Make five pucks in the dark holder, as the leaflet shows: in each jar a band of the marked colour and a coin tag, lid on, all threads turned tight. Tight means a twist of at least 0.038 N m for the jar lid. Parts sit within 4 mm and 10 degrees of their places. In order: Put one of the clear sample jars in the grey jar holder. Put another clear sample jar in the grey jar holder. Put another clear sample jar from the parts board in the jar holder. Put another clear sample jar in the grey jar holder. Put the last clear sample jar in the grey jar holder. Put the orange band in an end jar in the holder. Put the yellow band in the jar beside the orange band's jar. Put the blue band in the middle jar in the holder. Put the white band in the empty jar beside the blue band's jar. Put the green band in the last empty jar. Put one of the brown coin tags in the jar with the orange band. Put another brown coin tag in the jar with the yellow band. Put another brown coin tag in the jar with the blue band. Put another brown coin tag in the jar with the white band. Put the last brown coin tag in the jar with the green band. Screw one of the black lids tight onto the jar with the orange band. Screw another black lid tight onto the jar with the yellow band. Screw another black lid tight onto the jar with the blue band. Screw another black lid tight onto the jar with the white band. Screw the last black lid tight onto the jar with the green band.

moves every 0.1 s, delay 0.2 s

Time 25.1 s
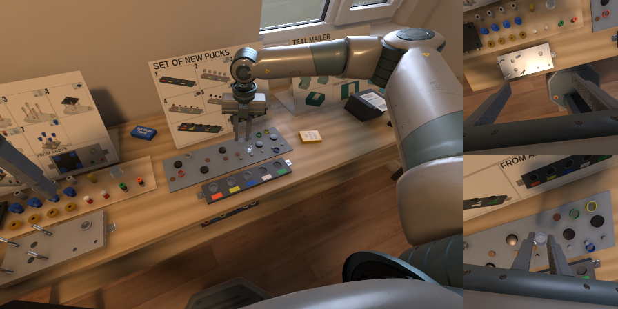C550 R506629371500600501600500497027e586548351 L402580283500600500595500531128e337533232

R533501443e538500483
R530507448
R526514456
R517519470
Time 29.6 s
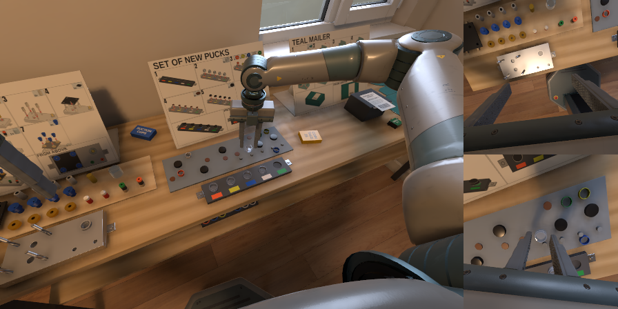C550 R511632367500600500600500497038e592548348 L402579283500600500595500531128e337533233

R501512499
R501511500
R500507500
hold
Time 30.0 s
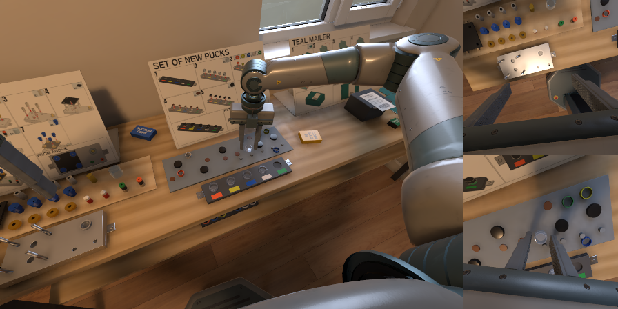C550 R511635367500600500600500497038e592550348 L402579283500600500595500531128e337533233

R500501499
hold
R501499499500500500479
R501499499
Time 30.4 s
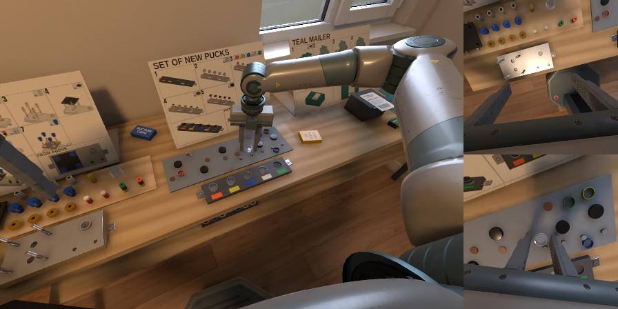C550 R511637367500600500600500497038e592551349 L402579283500600500595500531128e337533233

hold
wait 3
R501490498
R504480496
R516472488
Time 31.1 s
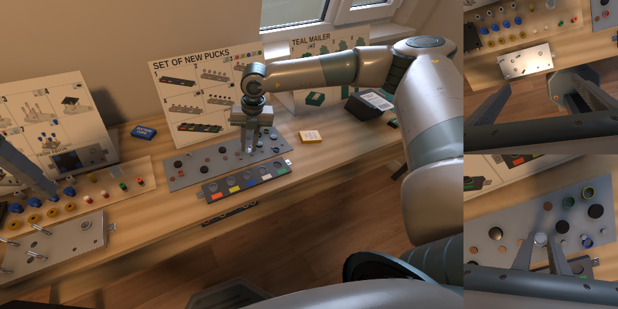C550 R511637367500600500600500497027e592551349 L402579283500600500595500531128e337533233

R529472478
R542480468
R550491463e549496473
R549503464
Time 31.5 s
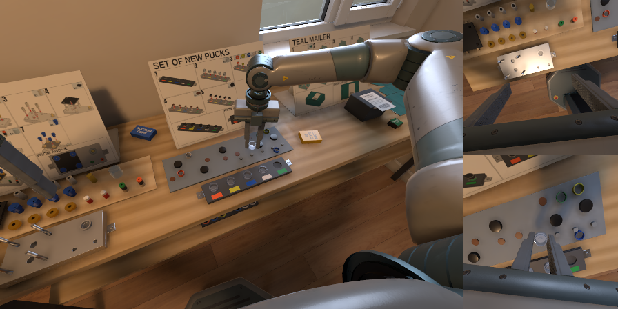C550 R514630365500600500600500497027e598547346 L402579283500600500595500531128e337533232

R542512468
R529519477
R517520487
R507514494
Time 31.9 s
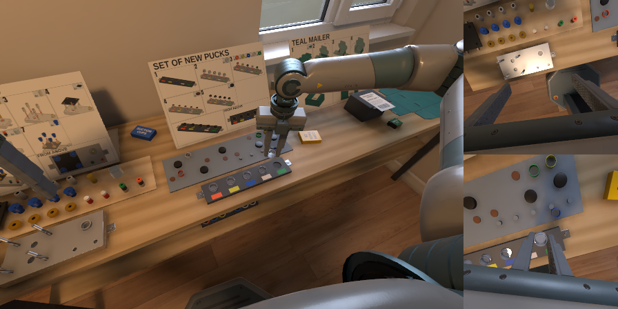C550 R529628354500600501600500497027e614547337 L402579283500600500595500531128e337533233

hold
hold
hold
R500500499
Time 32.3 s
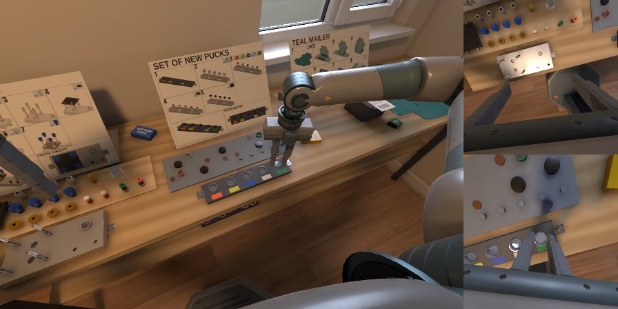C550 R535634350500600500600500497027e617550335 L402580283500600500595500531128e337533233

R500502500
R500504500
R500504499
hold
R501501499
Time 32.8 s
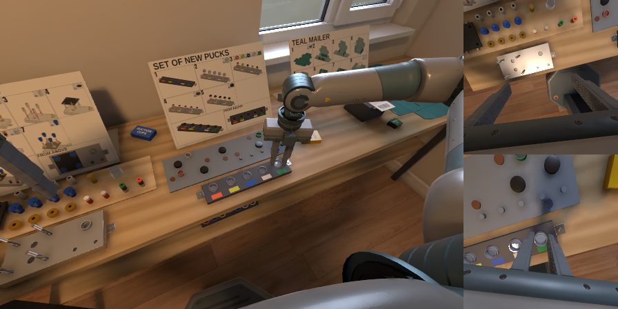C550 R535635350500600500600500497027e617551335 L402579283500600500595500531128e337533233

hold
hold
hold
R500501499
R500503499
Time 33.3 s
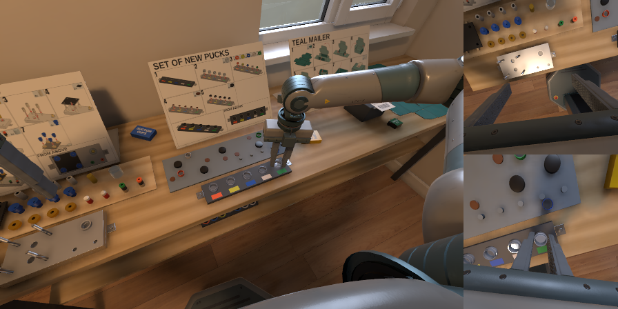C550 R535636350500600500600500497027e617551335 L402579283500600500595500531128e337533233

hold
R500501499500500500510
R500500499500500500508
hold
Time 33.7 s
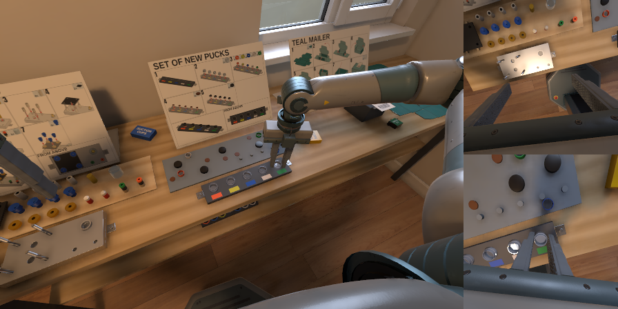C550 R535637350500600500600500497027e617552335 L402579283500600500595500531128e337533233

hold
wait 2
R500489499
R496479499
R480475497e485486511
